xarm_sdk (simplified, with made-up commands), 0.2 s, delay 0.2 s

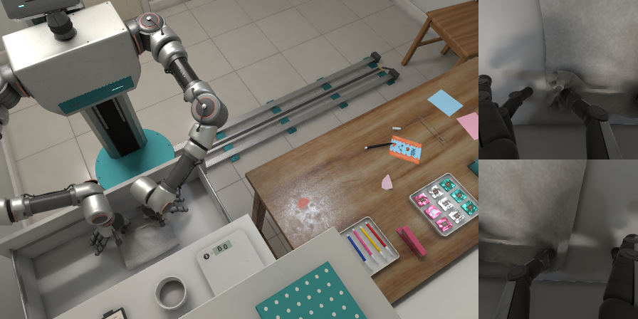R 504 -160 620, 2 0 -100, 12 -99 0, 85, tips 0 -13 145, 23 100 132, 0 89 139, -23 99 132. L 518 -2 620, 2 0 -100, -10 -99 0, 44, tips 0 13 146, 23 -100 131, 0 -49 146, -23 -100 131. Base. Camera 1050 30 1857, -42 25 -87, 51 86 1
right.set_servo_cartesian([504.1, -159.8, 619.8, 179.7, -1.2, 7.0])
right.set_gripper_position(570)
right.move_thumb(0.0, -12.9, 145.4)
right.move_index(23.0, 99.8, 131.7)
right.move_middle(0.0, 89.4, 138.7)
right.move_ring(-23.0, 98.9, 131.7)
left.set_servo_cartesian([518.1, -1.5, 620.4, -180.0, -1.2, -6.0])
left.set_gripper_position(298)
left.move_thumb(0.0, 12.7, 146.0)
left.move_index(23.0, -99.7, 131.1)
left.move_middle(0.0, -49.1, 146.4)
left.move_ring(-23.0, -100.0, 131.2)
base.move(0.0, 0.0, 0.0)

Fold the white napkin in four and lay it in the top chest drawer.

right.set_servo_cartesian([504.3, -161.6, 615.8, 179.3, -1.0, 7.0])
right.set_gripper_position(560)
right.move_thumb(0.0, -11.2, 145.2)
right.move_index(23.0, 102.3, 129.3)
right.move_middle(0.0, 89.0, 138.9)
right.move_ring(-23.0, 99.2, 132.3)
left.set_servo_cartesian([518.3, -0.7, 618.0, -179.8, -1.0, -6.1])
left.set_gripper_position(118)
left.move_thumb(0.0, 7.7, 144.0)
left.move_index(23.0, -100.0, 130.9)
left.move_middle(0.0, -24.4, 146.3)
left.move_ring(-23.0, -99.4, 131.5)
base.move(0.0, 0.1, 0.0)
